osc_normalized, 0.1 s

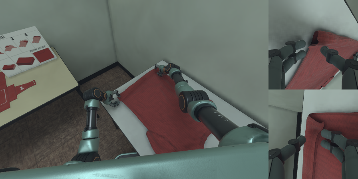R 783 -278 44, 69 16 -71, -52 -56 -64, 29, tips 0 -23 145, 12 23 146, -12 22 146. L 527 72 40, 32 -48 -82, 79 -34 51, 28, tips 0 23 145, 12 -23 146, -12 -22 147. Base. Head -6 54. Camera 127 -8 710, 58 -6 -81, -10 -100 0

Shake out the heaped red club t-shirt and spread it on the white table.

[-0.001, 0.002, 0.003, 0.015, 0.006, -0.007, 0.55, 0.000, 0.000, 0.000, 0.000, 0.000, 0.000, 0.000, 0.000, 0.000, -0.004, -0.011, 0.006, -0.009, -0.019, -0.042, 0.55, 0.000, 0.000, 0.000, 0.000, 0.000, 0.000, 0.000, 0.000, 0.000, 0.000, 0.000, 0.000, 0.000, 0.000]
